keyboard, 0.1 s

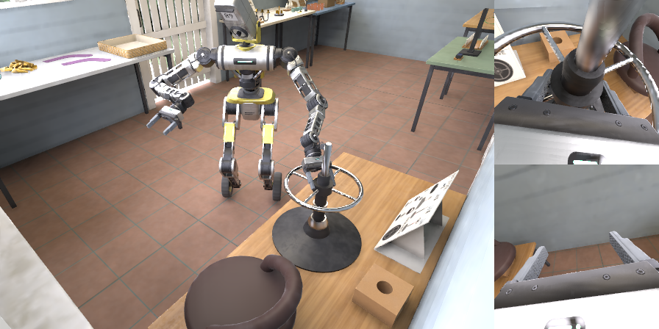R -431 668 1292, -58 35 -74, -79 0 62, 110. L 286 794 1008, 18 53 -83, -98 -1 -21, 79. Base. Camera 1094, -2 56 83, 100 3 0

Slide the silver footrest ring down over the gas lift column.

L> f15 x10
